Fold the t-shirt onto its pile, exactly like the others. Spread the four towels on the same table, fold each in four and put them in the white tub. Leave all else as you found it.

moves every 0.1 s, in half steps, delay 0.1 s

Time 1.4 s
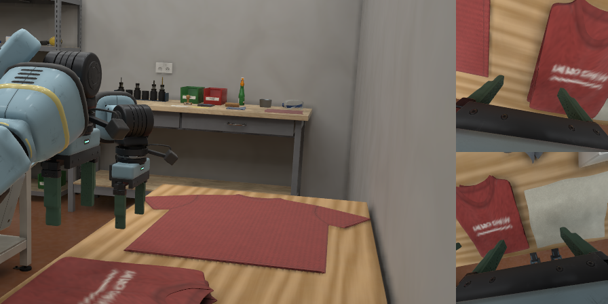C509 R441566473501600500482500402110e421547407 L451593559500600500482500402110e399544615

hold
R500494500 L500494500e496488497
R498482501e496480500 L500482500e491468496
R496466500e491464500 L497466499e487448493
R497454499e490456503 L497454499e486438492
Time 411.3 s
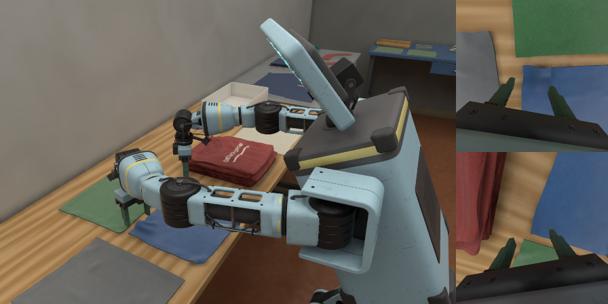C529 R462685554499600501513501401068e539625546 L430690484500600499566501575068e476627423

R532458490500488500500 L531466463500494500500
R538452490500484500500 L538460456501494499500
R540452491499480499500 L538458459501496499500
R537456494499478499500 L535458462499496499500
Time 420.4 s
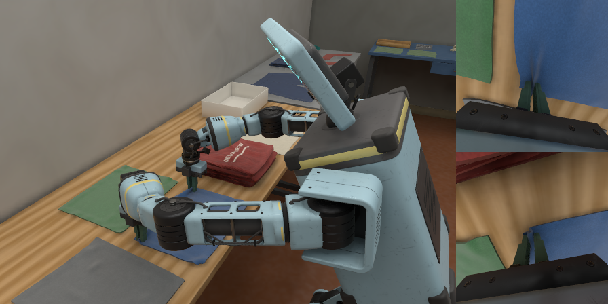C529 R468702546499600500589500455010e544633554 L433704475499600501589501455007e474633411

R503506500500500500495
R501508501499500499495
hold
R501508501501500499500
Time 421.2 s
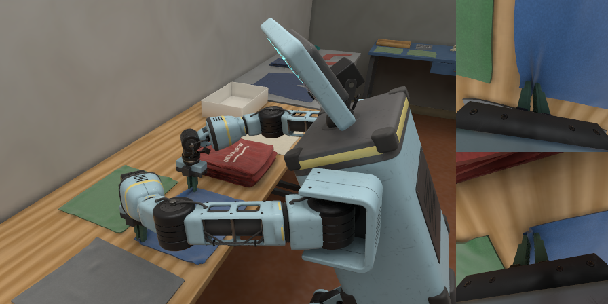C529 R468702546500600500589500455010e544633554 L433704475499600501589501455007e474633411

R508474494 L508472497499500499500
R514466491 L513464496499502499500
R517462491503500503500 L518462493501502501495
R521464487504500507500 L521464490503500506500
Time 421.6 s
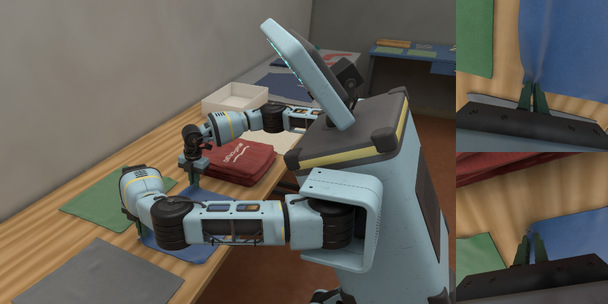C529 R471696544499600500589501455010e545630558 L436698475500600500589500455005e473631408

R528468486504500510500 L527466487504500510500
R531472486504500510500 L532472484506500511500
R532480484506500514500 L534482483506500514500
R534488483510500518500 L534488483509500517500e502486446
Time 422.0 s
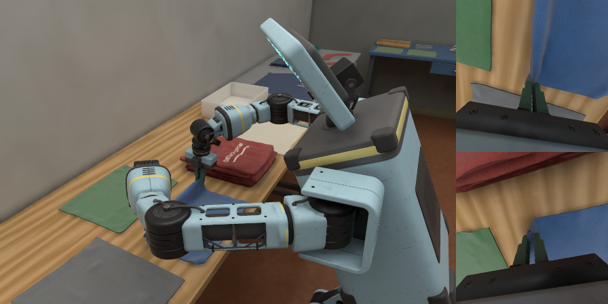C529 R477689541491600505589510455010e552625566 L442691471491600504589510455004e472627398

R534492483510500521500 L535494481510500521500
R535492481511500523500 L535494481513500524500
R537496483513500524500 L537496483513500524500
R537498483511500525500 L537498483513500524500
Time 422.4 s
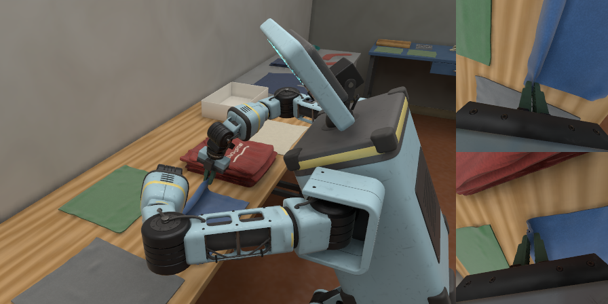C529 R485687537474596514586529457010e559622574 L450689467475596512586528457004e473625386

R537502483511500525500 L535502484513500527500
R534506483511500525500 L534506483513500527500
R534510483513502524500 L534510483513500527500
R534512483514502525500e504514501 L532512484513500527500
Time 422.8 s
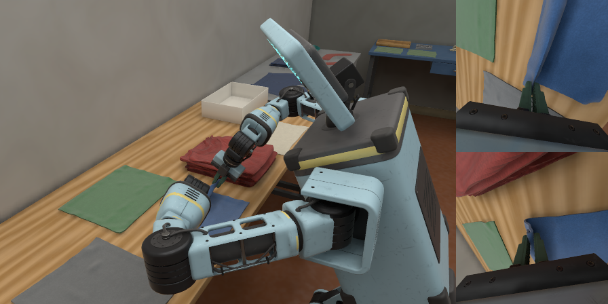C529 R493688534456587522578549461010e565622578 L458689463456587522578549461004e476627376

R532514484513500524500e501518499 L532514484511500525500
R532516484511500523500e500522500 L531516486511500523500
R531520486509500520500 L530520484510500521500
R528522486509500517500 L528522486509500520500e507526493
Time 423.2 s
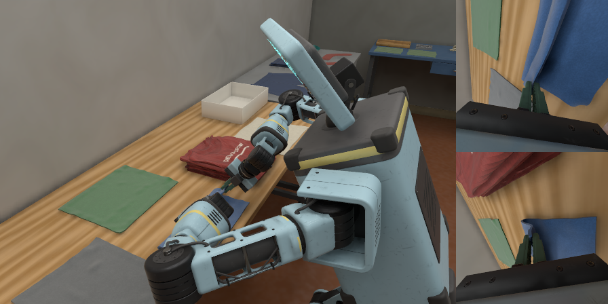C529 R500691530441575530567566466006e566626579 L465693460441576529567565466004e478632371

R525524486509500514500 L527526487507500516500
R524524487507500513500 L523524489506500511500
R518522490504500510490 L517520491504500510500
R511516494504500507500 L511514494504500507500
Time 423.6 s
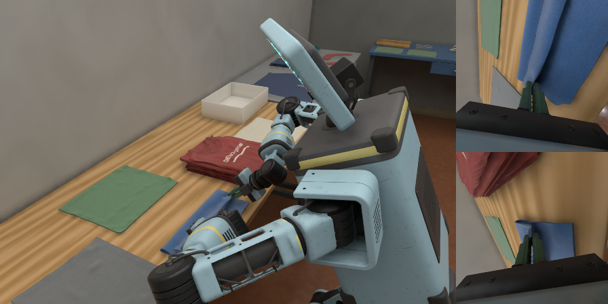C529 R505696527434567534559575470005e565633577 L470698457434567533560574470004e480638370

R506508497 L506510497501500504500
R501502499
L500500500
hold
L500500500501500501500
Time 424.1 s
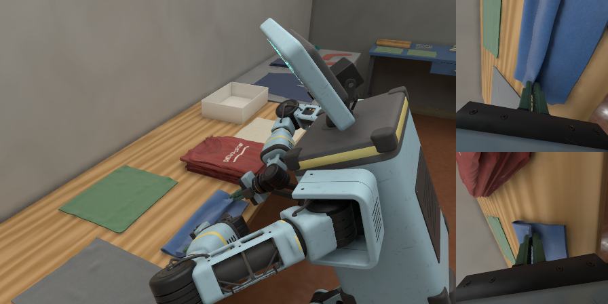C529 R506698526432565535558576471005e564636576 L472699457432565534558576470004e480641370

R500500500499500501500
L500500500
hold
hold
R493490504500500500540 L493490504500500500540
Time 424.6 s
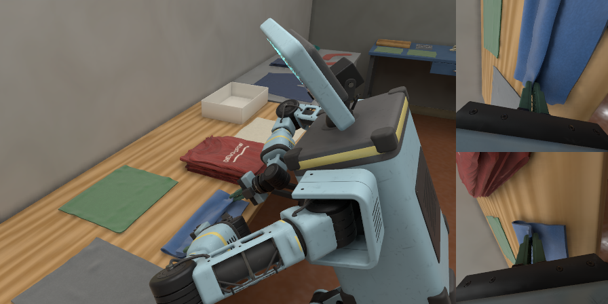C529 R506698526432565534558576470005e565636577 L472699457432565534558576471004e480641370

R486480509500500500540 L484480507500500500540
R482476510501500501540 L483478509500500500540
R484480507500500500540 L484480507500500500536
R489486506500500500529 L489484506
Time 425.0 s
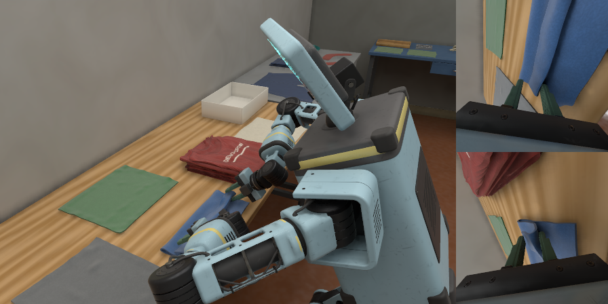C529 R504694528432564535557576471036e565633577 L469696458432565534558576471043e480639370

R492490506 L493490504
hold
L499498501
hold
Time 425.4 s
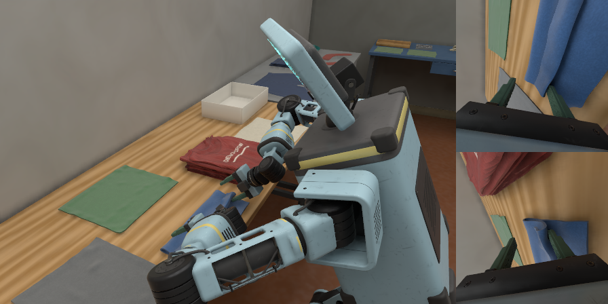C529 R502692529432564535557576471065e565631578 L467693459432565534558576471065e479638370

hold
R500502497496500493500 L501502501497500492500
R497504494493500484500 L501504504493500484500
R496506493490500479500 L500506506490500479500
R494508492487500473500e494478497 L501508507487500473500e489476517
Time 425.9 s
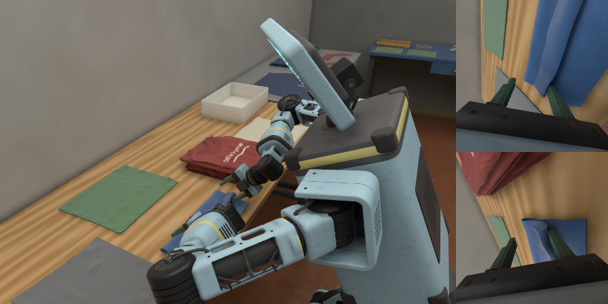C529 R502692528436569533562572469065e565630578 L467694459436569532562572469065e479636370

R494508489486500469500 L504508510486500469500e487472521
R494508486484500468500 L506508511484500468500
R494508486481500468500 L507508513484502468500
R493508484481498468500 L509508514483500466500
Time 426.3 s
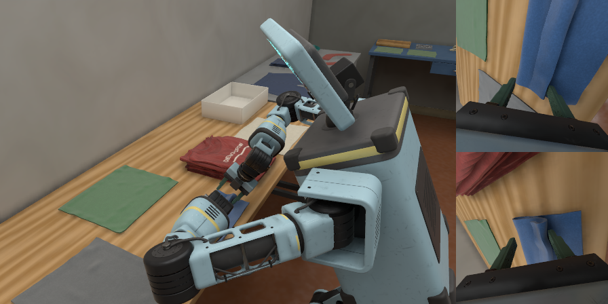C529 R501694526453585524576553462065e563627577 L468696461453585524576553462065e477631375

R493508482483498466500 L509508517483500466500
R493508482483500466500 L510510518483500466500
R493508482483500466500 L511508517486500466500
R496510482484500468500 L513508515484500468500
